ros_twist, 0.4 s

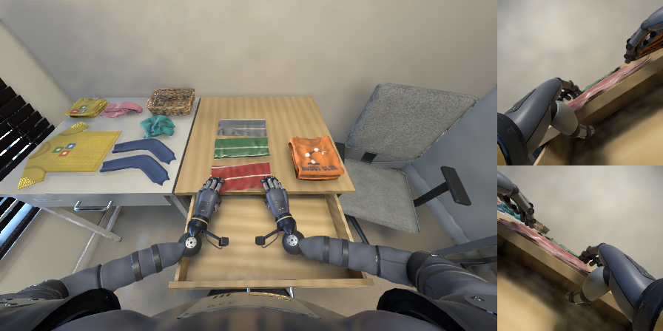R 471 -64 796, 74 25 -62, 61 14 78, 75, tips 15 2 124, 21 92 125, 4 92 125, -12 92 121, -27 93 108. L 467 112 797, 75 -22 -62, -61 12 -78, 75, tips 15 -2 124, 21 -92 125, 4 -92 125, -12 -93 122, -28 -94 107. Base. Head 0 52. Camera 125 0 1406, 61 0 -79, 0 -100 0

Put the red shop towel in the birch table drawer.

right_twist: {linear: {x: 0.038, y: 0.000, z: -0.021}, angular: {x: -0.02, y: 0.07, z: 0.00}}
right_gripper: {position: 0.075}
right_thumb: {thumb_x: 0.000, thumb_y: 0.000, thumb_z: 0.000}
right_index: {index_x: 0.000, index_y: 0.000, index_z: 0.000}
right_middle: {middle_x: 0.000, middle_y: 0.000, middle_z: 0.000}
right_ring: {ring_x: 0.000, ring_y: 0.000, ring_z: 0.000}
right_little: {little_x: 0.000, little_y: 0.000, little_z: 0.000}
left_twist: {linear: {x: 0.036, y: 0.002, z: -0.021}, angular: {x: 0.02, y: 0.05, z: 0.00}}
left_gripper: {position: 0.075}
left_thumb: {thumb_x: 0.000, thumb_y: 0.000, thumb_z: 0.000}
left_index: {index_x: 0.000, index_y: 0.000, index_z: 0.000}
left_middle: {middle_x: 0.000, middle_y: 0.000, middle_z: 0.000}
left_ring: {ring_x: 0.000, ring_y: 0.000, ring_z: 0.000}
left_little: {little_x: 0.000, little_y: 0.000, little_z: 0.000}
cmd_vel: {linear: {x: 0.000, y: 0.000}, angular: {z: 0.000}}
head: {pan: 0.00, tilt: 0.00}
